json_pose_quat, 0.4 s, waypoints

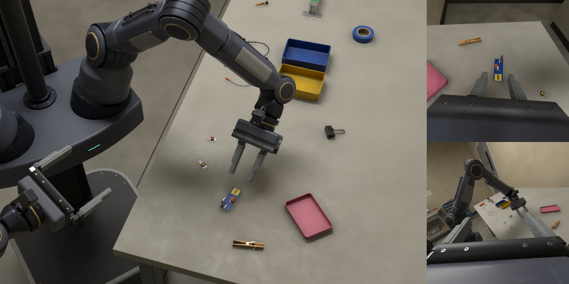R 473 -43 292, -27 96 -7, 93 24 -29, 110. L 492 319 55, 35 -68 -64, -89 -46 0, 41. Camera 1252 -209 1275, -55 33 -77, 53 85 -2
{"right": {"position": [0.473, -0.043, 0.292], "rotation": [0.598, -0.524, -0.510, -0.327], "gripper": 0.110}, "left": {"position": [0.492, 0.319, 0.055], "rotation": [0.221, 0.776, -0.468, 0.361], "gripper": 0.041}}

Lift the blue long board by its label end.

{"right": {"rotation": [0.598, -0.524, -0.511, -0.327]}, "left": {"position": [0.493, 0.316, 0.048], "rotation": [0.218, 0.777, -0.467, 0.363]}}
